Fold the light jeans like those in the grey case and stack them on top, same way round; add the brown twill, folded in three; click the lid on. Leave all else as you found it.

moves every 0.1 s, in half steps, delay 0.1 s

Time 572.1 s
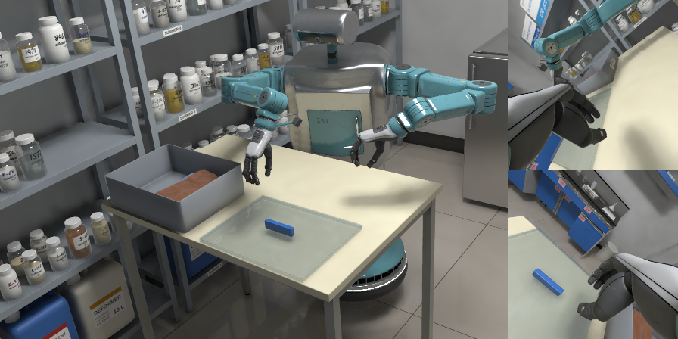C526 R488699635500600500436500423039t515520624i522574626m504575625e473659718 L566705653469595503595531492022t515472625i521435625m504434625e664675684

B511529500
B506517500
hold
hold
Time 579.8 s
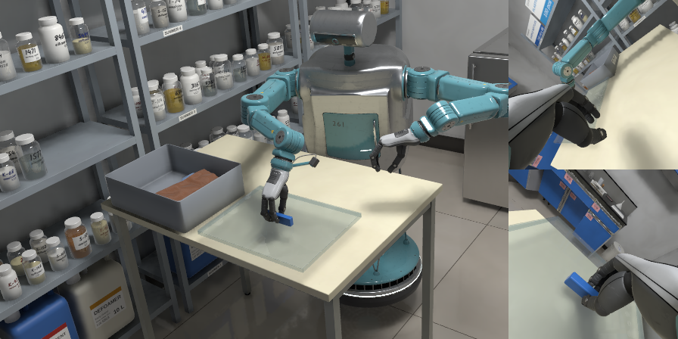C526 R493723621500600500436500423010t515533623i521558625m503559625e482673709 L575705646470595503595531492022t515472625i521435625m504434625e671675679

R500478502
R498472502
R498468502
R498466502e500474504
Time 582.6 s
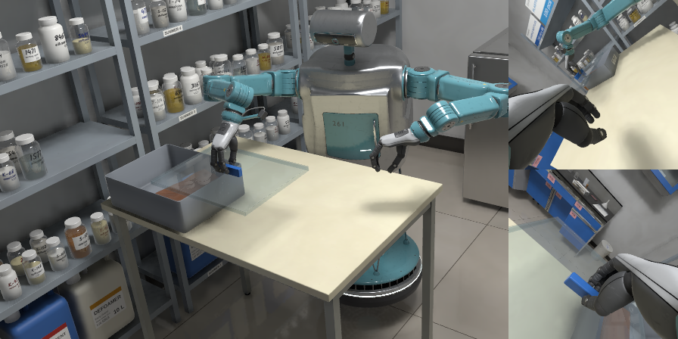C526 R458694651499600499435499424010t515533623i521558625m504559624e450660738 L575705646469595503595531492022t515472625i521435625m504434625e671675679

R462496532
R462496532
R462498534
R464498534
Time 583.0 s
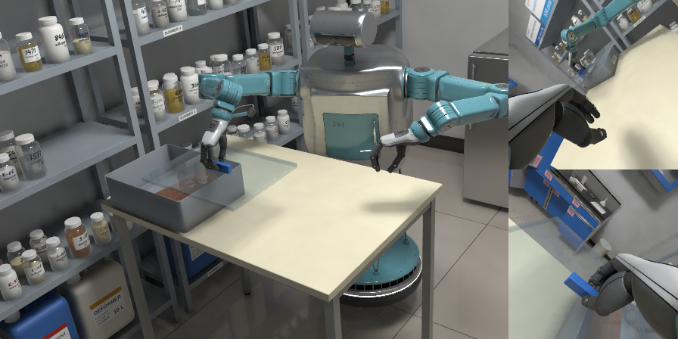C526 R450694658499600499435499424010t515533623i521558625m504559624e445660746 L575705646469595503595531492022t515472625i521435625m504434625e671675678

R464498532
R462498532
R462498532
R462498534
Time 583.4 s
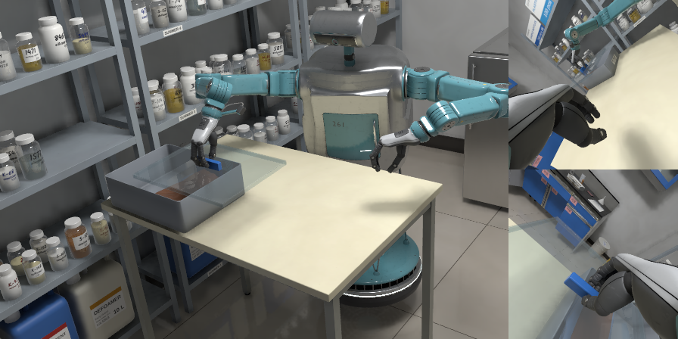C526 R441694665499600499435499424010t515533623i521558625m504559624e441663755 L575705646469595503595531492022t515472625i521435625m504434625e671675678

R464498534e490500536
R464498532
R462498532
R462500532
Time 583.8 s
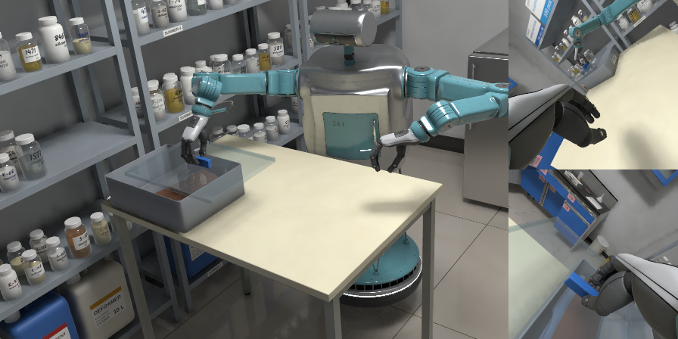C526 R434694671499600499436499424010t515533623i521558625m504559624e439663761 L575705646469595503595531492022t515472625i521435625m504434625e671675679

R462500532
R462500534
R462500534
R462500532498502500500
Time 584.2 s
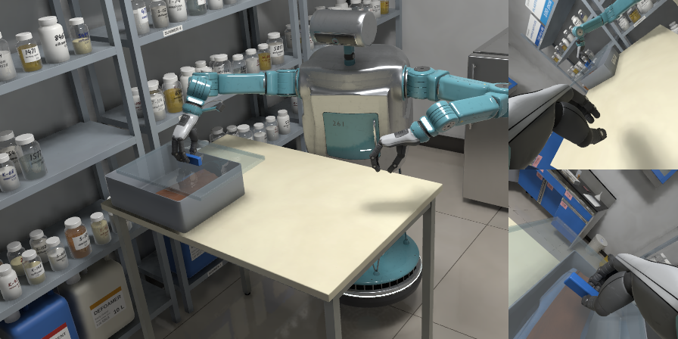C526 R424695679499600499435499424010t515533623i521558625m504559624e437666770 L575705646469595503595531492022t515472625i521435625m504434625e671675679

R464500532
R464500532
R464502532t503525490i498482492m501491496
R466504530
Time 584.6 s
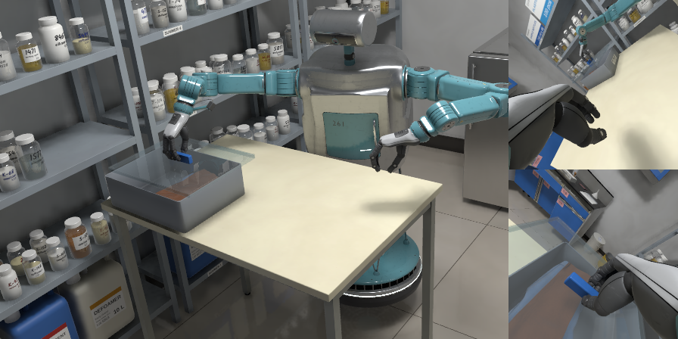C526 R418695685499600498435498424010t515533623i521558625m504559624e437667774 L575705646469595503595531492022t515472625i521435625m504434625e671675679

R472508526
R476512520
R480514516
R484512514m500493497
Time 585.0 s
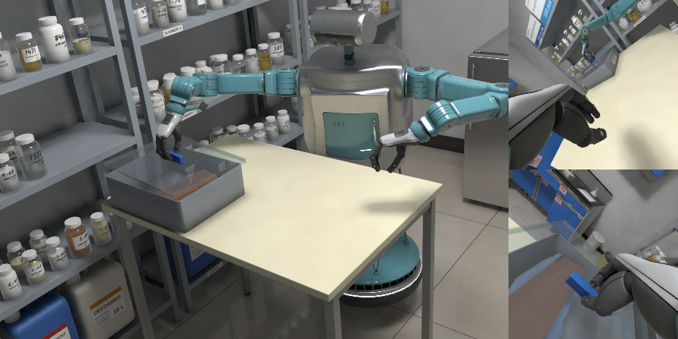C526 R410698690499600498435498424010t516533623i518558625m505558624e436669780 L575705646469595503595531492022t515472625i521435625m504434625e671675679

R488510512
R490508510
R494504506
hold
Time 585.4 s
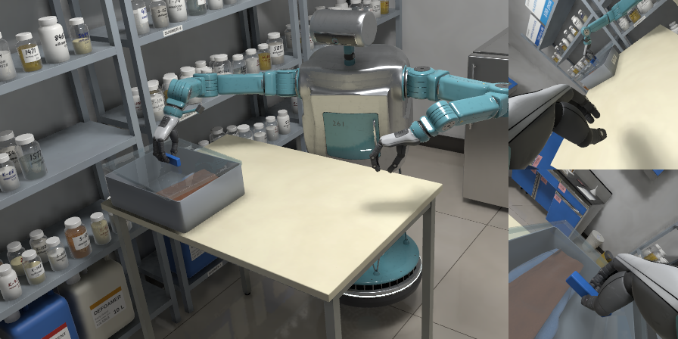C526 R408700692499600498435498424010t516533623i518558625m504558624e436670782 L575705646470595503595531492022t515472625i521435625m504434625e671675679

R500498502
hold
R500498500
hold
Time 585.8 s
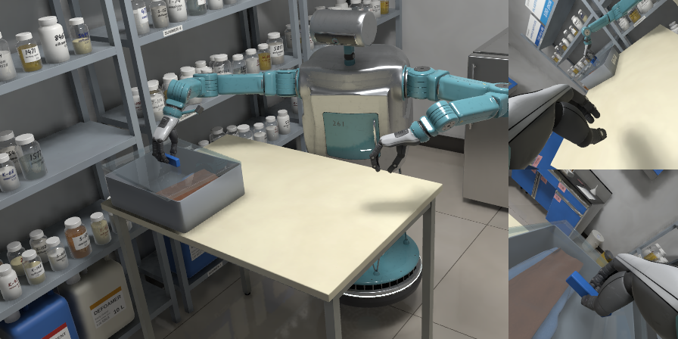C526 R408701693499600498435498424010t516533623i518558625m504558624e436670782 L575705646470595503595531492022t515472625i521435625m504434625e671675679

Rt501525490i502482492
hold
hold
R502498500500498500500
hold
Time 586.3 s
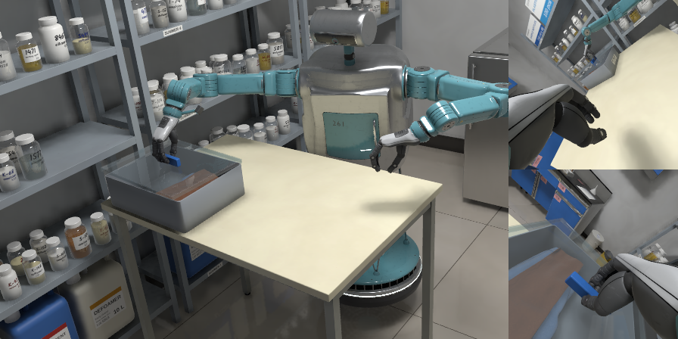C526 R408701693499600498435498424010t515533623i520558625m504558624e436670782 L575705646470595503595531492022t515472625i521435625m504434625e671675679

R500498502500498500500
R500498502500498500500
R500500500500498500500
R500500500500496500500
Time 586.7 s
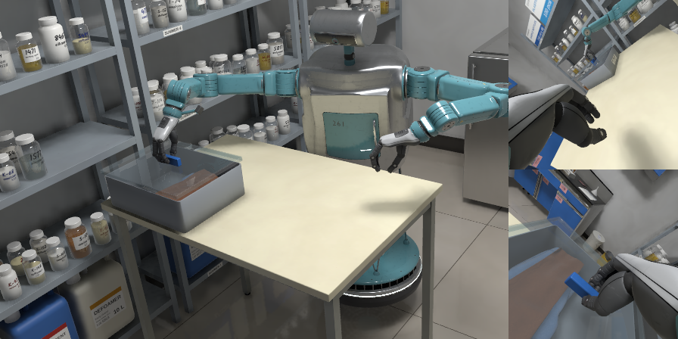C526 R408701693499600498436498423010t515533623i520558625m504559625e436670782 L575705646470595503595531492022t515472625i521435625m504434625e671675679

hold
R502498502500496500500
hold
R502500500500496498500
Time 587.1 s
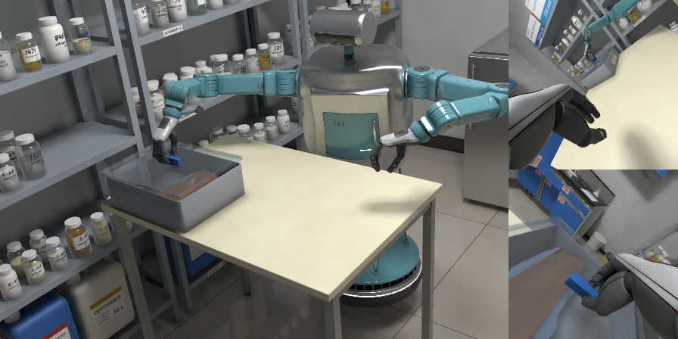C526 R408701693499600499438498422010t515533623i520558625m504559625e436671783 L575705646470595503595531492022t515472625i521435625m504434625e671675679

R500500500500496498500
R500500502500496500500
R502498502500496500500
hold
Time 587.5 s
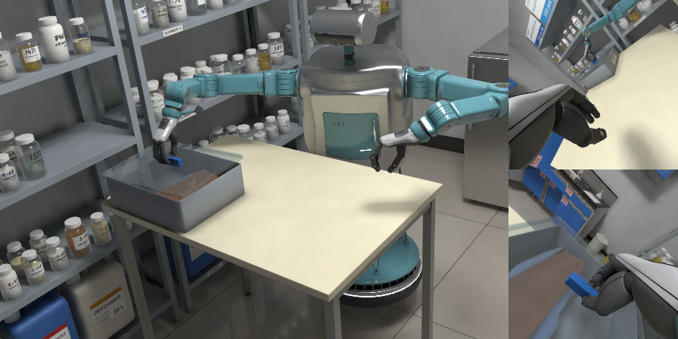C526 R408702693500600499440499420010t515533623i520558625m504559625e436671783 L575705646470595503595531492022t515472625i521435625m504434625e671675679

R502498500500498500500
R500500500500496500500
hold
R500498502500498500500
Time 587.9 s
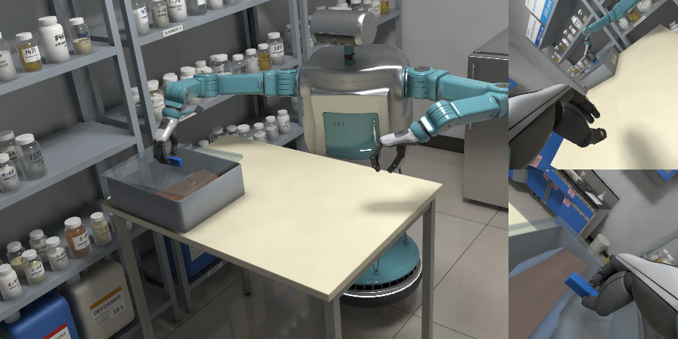C526 R408702693500600499442499418010t515533623i520558625m504559625e436671783 L575705646470595503595531492022t515472625i521435625m504434625e671675679

R502498500500498500500
R502498500500498498500
R502498500500498498500
R500498500500498500500
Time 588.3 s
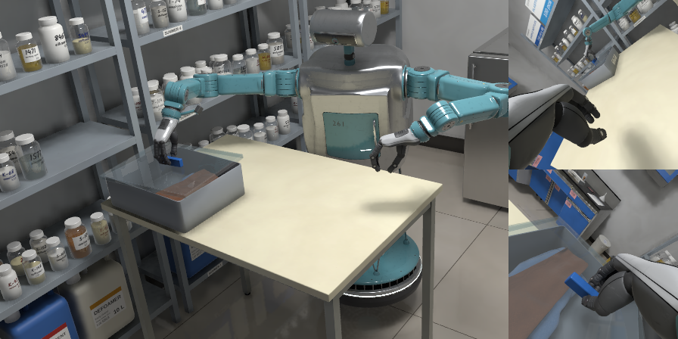C526 R408702693501600499443499418010t515533623i520558625m504559625e436671783 L575705646470595503595531492022t515472625i521435625m504434625e671675679

hold
hold
hold
hold
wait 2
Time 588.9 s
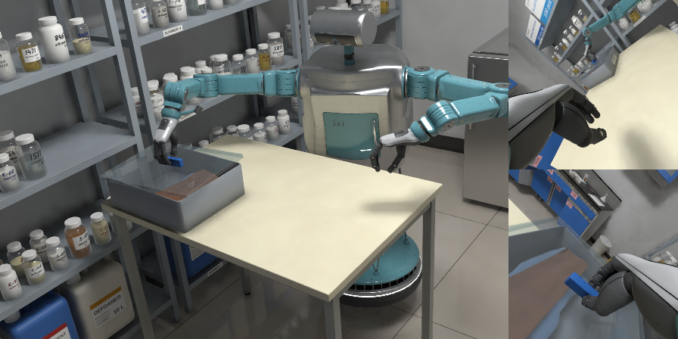C526 R408703693501600499444499417010t515533623i520558625m504559625e436671783 L575705646470595503595531492022t515472625i521435625m504434625e671675679

R502498502500502500500
hold
R500498500500502500500
R500498500500504500500
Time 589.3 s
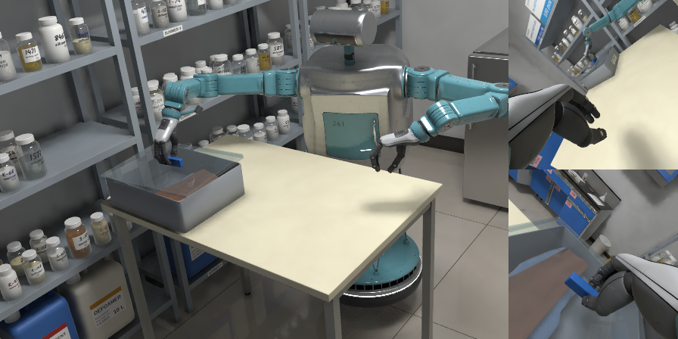C526 R408703694501600499443499418010t515533623i520558625m504559625e436671784 L575705646470595503595531492022t515472625i521435625m504434625e671675679

hold
R502498500500504502500
hold
R502498500500504500500
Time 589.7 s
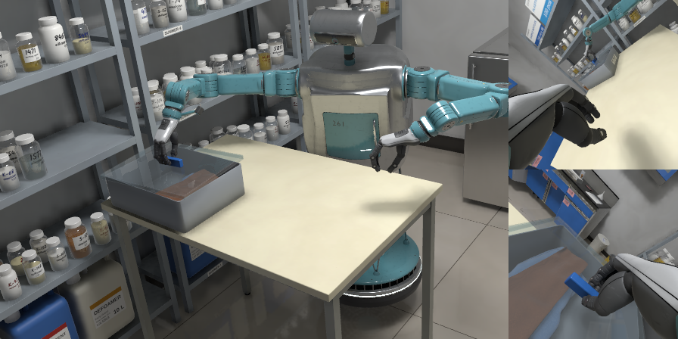C526 R408703693500600499441499419010t515533623i520558625m504559625e436671783 L575705646470595503595531492022t515472625i521435625m504434625e671675679

R500498500500504500500
hold
R500498500502504500500
hold
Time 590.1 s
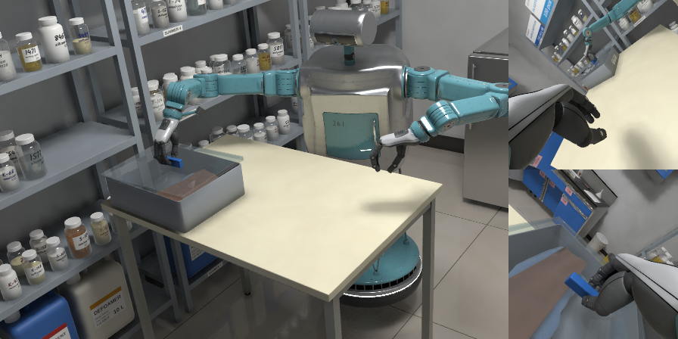C526 R408703693500600499439499421010t515533623i520558625m504559625e436671783 L575705646470595503595531492022t515472625i521435625m504434625e671675679

R502498500500504502500
hold
R500498500500504500500
hold
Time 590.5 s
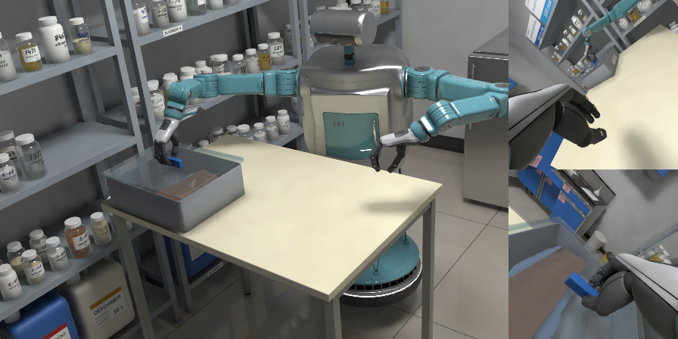C526 R408703693499600499437499423010t515533623i520558625m504559625e436671783 L575705646470595503595531492022t515472625i521435625m504434625e671675679

R502498500500502500500
hold
R500498500500502500500
hold
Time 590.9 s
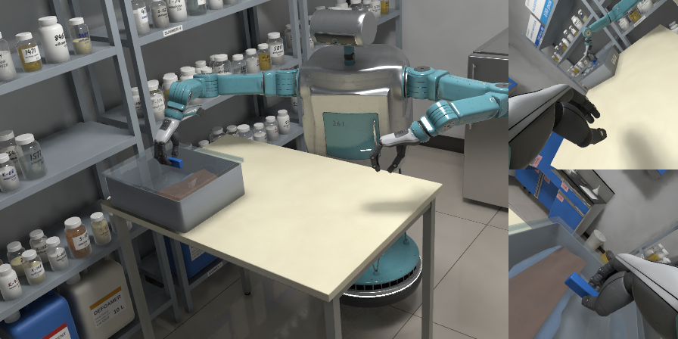C526 R409703693499600499436499423010t515533623i520558625m504559625e436671783 L575705646470595503595531492022t515472625i521435625m504434625e671675679

hold
hold
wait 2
R502498500500502502500
hold
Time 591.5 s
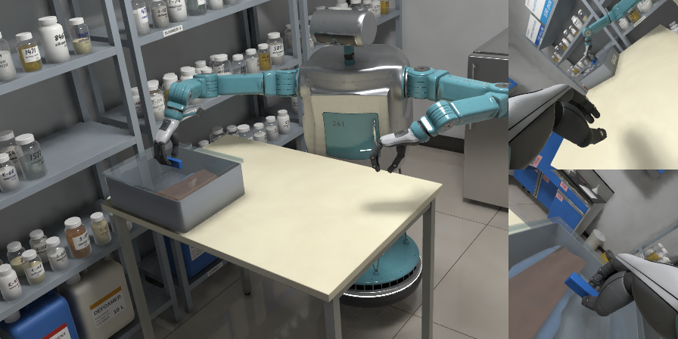C526 R408703693499600499435499424010t515533623i520558625m504559625e436671783 L575705646470595503595531492022t515472625i521435625m504434625e671675679

hold
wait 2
R500498502
R500500500
R500500500
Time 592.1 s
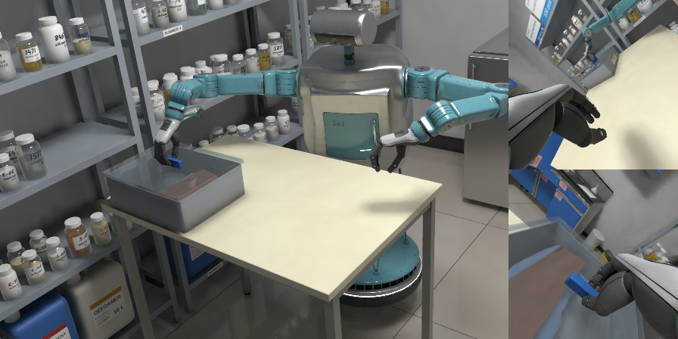C526 R408703693499600499435499424010t515533623i520558625m504559625e436671783 L575705646470595503595531492022t515472625i521435625m504434625e671675679

R500500500
R500502500
R500502500
R500504500
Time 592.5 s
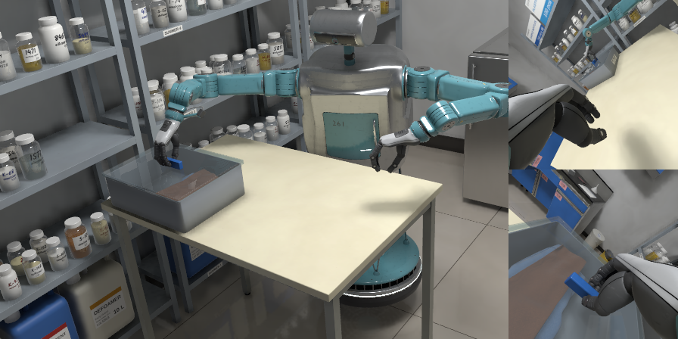C526 R408704693499600499435499424010t515533623i520558625m504559625e436671783 L575705646470595503595531492022t515472625i521435625m504434625e671675679

R502504500
R502504502500502500500
R500502502
R500502500
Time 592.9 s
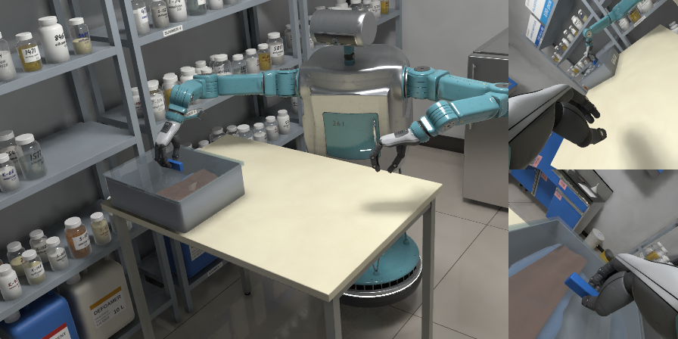C526 R409705693499600499434499425010t515533623i520558625m504559625e436672783 L575705646470595503595531492022t515472625i521435625m504434625e671675679

Rt504525490m500491495
hold
R500498500
hold
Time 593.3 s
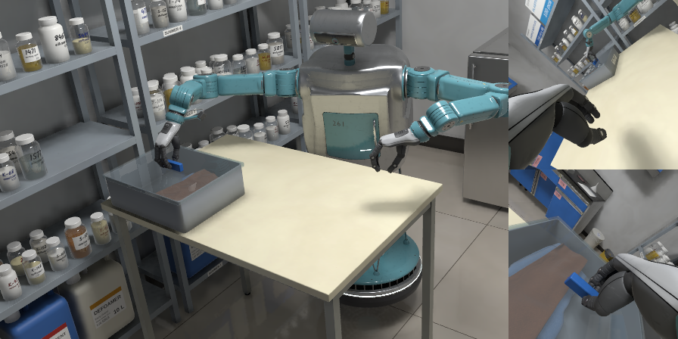C526 R408706693499600499434499425010t515533623i520558625m504559624e436672783 L575705646470595503595531492022t515472625i521435625m504434625e671675679

hold
R500500500
hold
R500502500
R500504500
R500506500
hold
R500508500
R500510500
R500512500
hold
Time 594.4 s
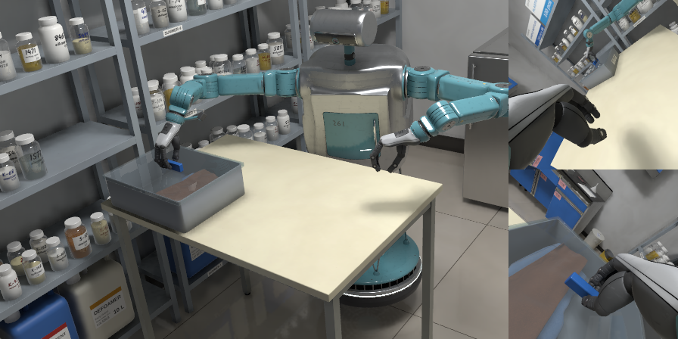C526 R408706693498600499434498425010t515533623i520558624m504558624e436672783 L575705646469595503595531492022t515472625i521435625m504434625e671675679

R500514500t503525490i500483493m501492497
R500516500
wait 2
R500518500
R500520500
hold
R500522500
R500524500
R500526500
Rt503526489i499484493
R500528500
R500530500
hold
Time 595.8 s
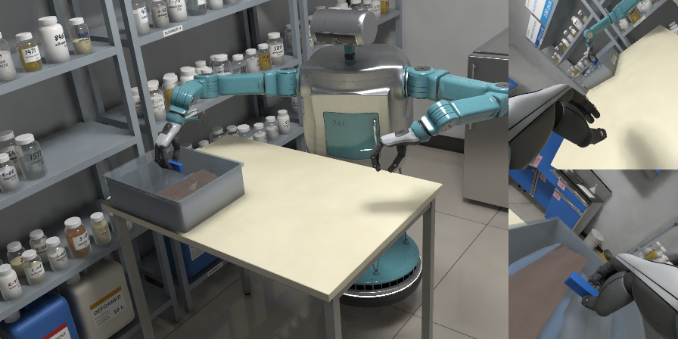C526 R408707693498600498434497425010t515533623i522558625m504559624e436672784 L575705646469595502595531492022t515472625i521435625m504434625e671675679

R502532500
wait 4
R502532498
R502534498
R502536498
R502538498
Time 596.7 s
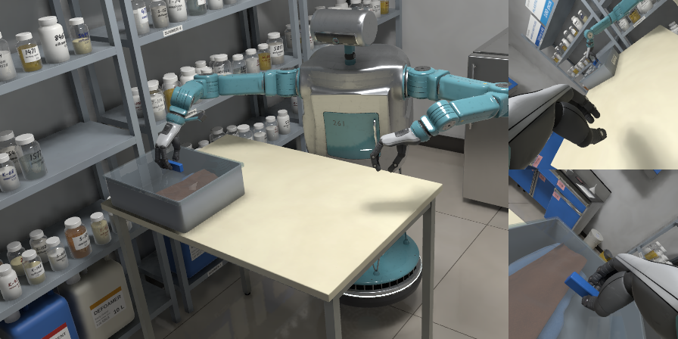C526 R408707693498600498434497425010t515533623i522557624m504558624e436672784 L575705646469595502595531492022t515472625i521435625m504434625e671675679

R502540500
R502542500
hold
R502542498
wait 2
R502538498
R502534498
R502530498
R502526498
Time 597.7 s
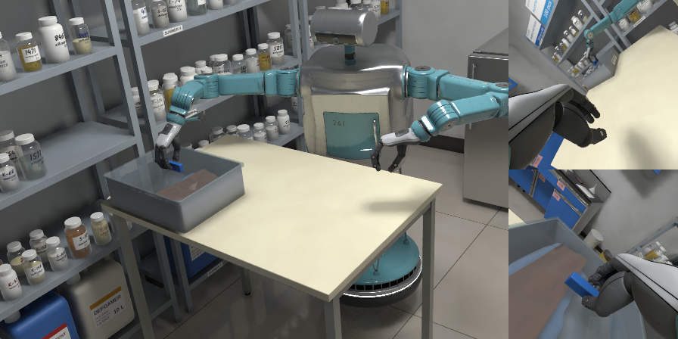C526 R408707693498600498434497425010t515533623i522557624m504558624e436672784 L575705646469595502595531492022t515472625i521435625m504434625e671675679

R502522498
R502518498
hold
hold
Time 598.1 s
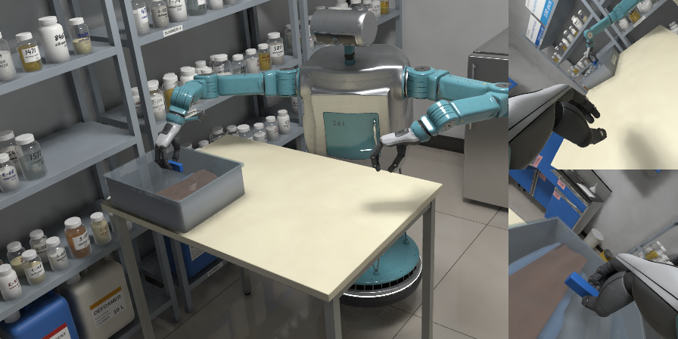C526 R408707693498600498434498425010t515533623i522557624m504558624e436672783 L575705646469595502595531492022t515472625i521435625m504434625e671675679

R502514498
R502508498
R502506498e498490500
R502502498e502492502
R502498498
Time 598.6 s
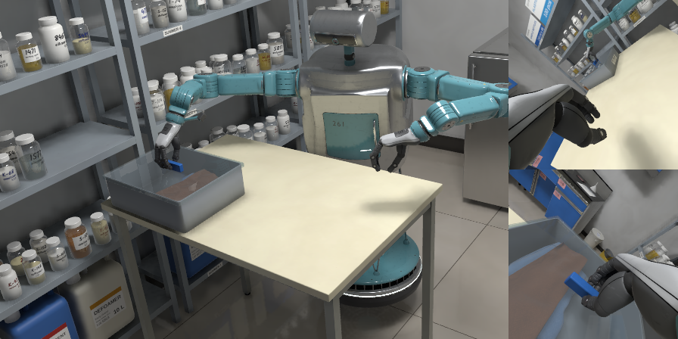C526 R408707693498600499434498425010t515533623i523558624m504559624e436671783 L575705646469595503595531492022t515472625i521435625m504434625e671675678

R502496498
R502496498
R502494498
R502492500
hold
R502492498
hold
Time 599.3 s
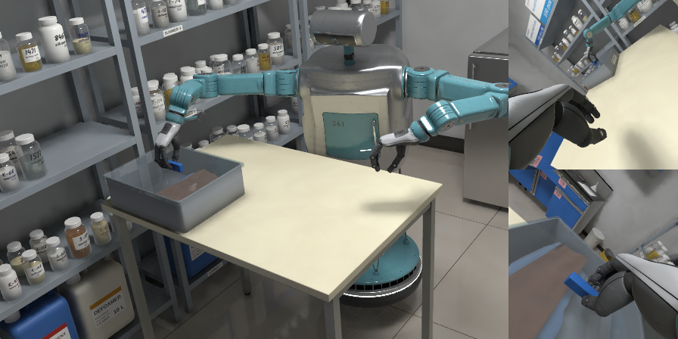C526 R408706693499600500434499425010t515533623i523558625m504559625e436671783 L574705646470595503595531492022t515472625i521435625m504434625e671675679

hold
R502494498
R502500500t502520493i498488495m500494497
Rt501507498i499496498m500498499
Rt500499500i500501500m500501500
Rt500499500i501501500m500501500
Rt500498500i501502500m500502500
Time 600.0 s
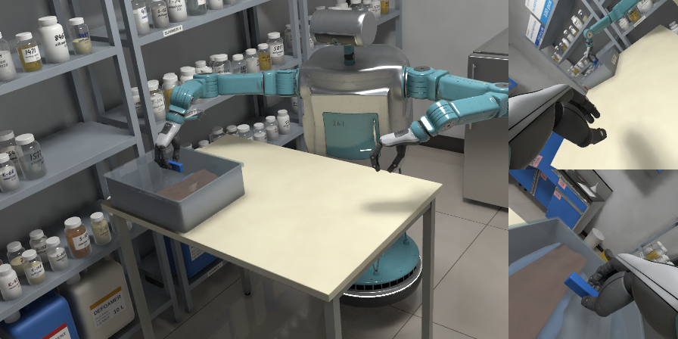C526 R408706693499600499434498425012t515532624i522559625m504560625e436671783 L575705646470595503595531492022t515472625i521435625m504434625e671675679

Rm500502500
R500502500t500497500i500503500m500503500
Rt500496500i499505500m500505500
Ri499505500m500505500
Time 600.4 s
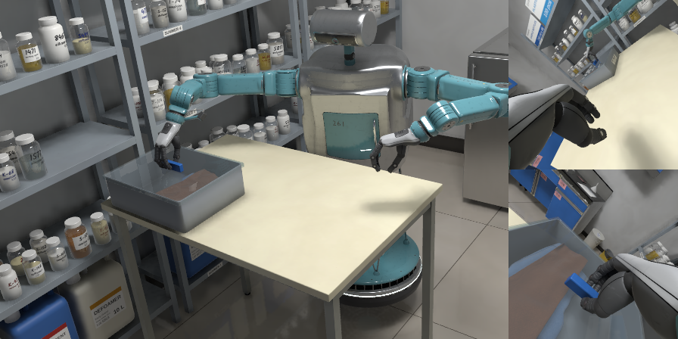C526 R409706693499600499434498425020t515528624i523563625m504564625e436671783 L575705646469595503595531492022t515472625i521435625m504434625e671675679

Ri499504500
Rt500497501i499505501m500504501
Rt500497501m500504501
Ri499503500m500503500
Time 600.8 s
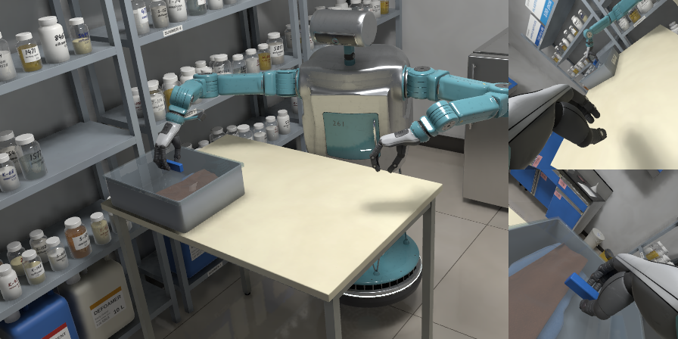C526 R409706693499600499434499425028t515525624i522568625m504568625e436671783 L575705646469595503595531492022t515472625i521435625m504434625e671675679

hold
Rt500499500i500502500m500501500
Rt500497500i500504500m500503500
hold
hold
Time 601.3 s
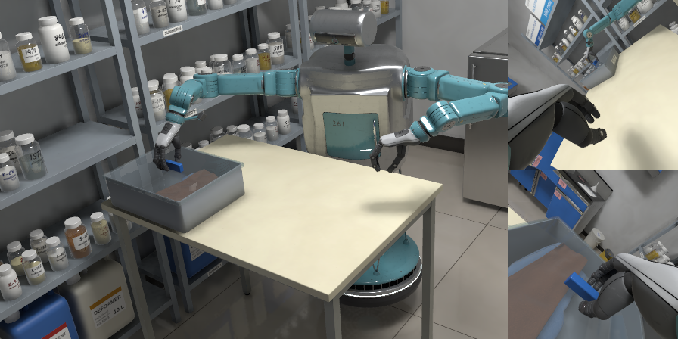C526 R408706693499600499434499425034t515522624i521572625m504572625e436671783 L575705646469595503595531492022t515472625i521435625m504434625e671675679

Rt501498500m500502500
R500498500t501497500i500503500m500503500
R500496500i500502500m500502500
R500494500t500497500i500502500m500502500
R500492500i500502500m500502500
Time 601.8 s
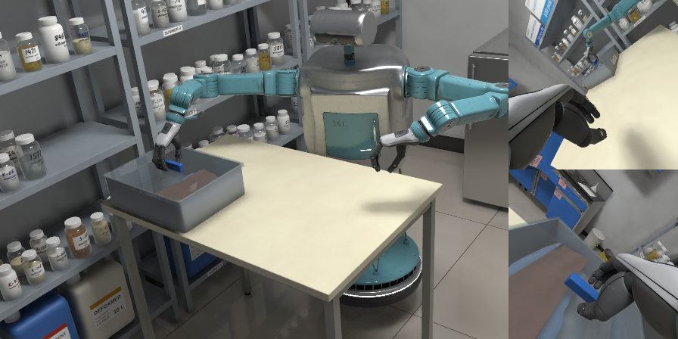C526 R408706693499600499434499425041t515519624i521575625m504575625e436671783 L575705646469595503595531492022t515472625i521435625m504434625e671675679

R500486500t500498500m500502500
R500478500t500498500i500502500m500502500
R500470500t500497500i500503500m500503500
R500462500i500502500m500502500
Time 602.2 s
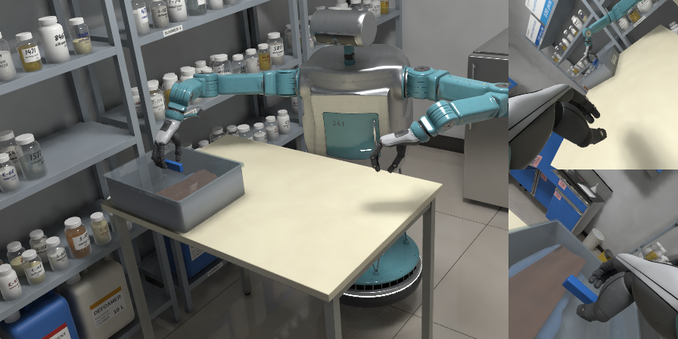C526 R409703693499600499434499425045t515517624i521577625m504577625e436670783 L575705646469595503595531492022t515472625i521435625m504434625e671675679

R502456500498498500500t500495500i500504500m500504500
R504450500t500498500i500502500m500502500
R512450504498498500500t500495500i500505500m500505500
R522454506498496502500t500498500i500502500m500502500
